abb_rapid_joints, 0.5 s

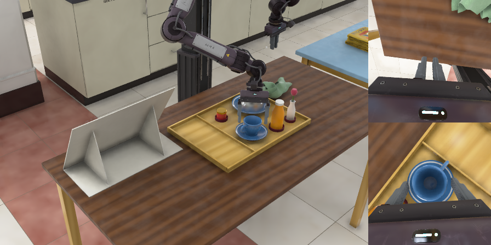R joints -6 42 -34 96 -4 -72 108, 393 -335 76, 23 -42 -88, -88 -48 0, 94. L joints -2 57 -45 125 -75 -56 119, 206 227 145, 0 8 -100, -23 -97 -8, 12. Torso joints 926. Base. Camera 1028 -1697 1062, -48 68 -56, 82 58 -1
T_ROB_R: MoveAbsJ [-5.9,41.6,-34.3,96.1,-4.4,-72.0,108.3], vmax, fine, tool0;
T_ROB_R: g_MoveTo 93.7;
T_ROB_L: MoveAbsJ [-2.3,57.4,-45.2,124.9,-75.5,-56.5,119.1], vmax, fine, tool0;
T_ROB_L: g_MoveTo 12.5;
Set_torso [925.6];
Set_base [0.0,0.0,0.0];

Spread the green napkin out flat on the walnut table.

T_ROB_R: MoveAbsJ [-11.9,41.7,-26.9,109.6,-6.4,-81.8,106.4], vmax, fine, tool0;
T_ROB_L: MoveAbsJ [-2.2,57.3,-45.1,124.9,-75.7,-56.4,119.2], vmax, fine, tool0;
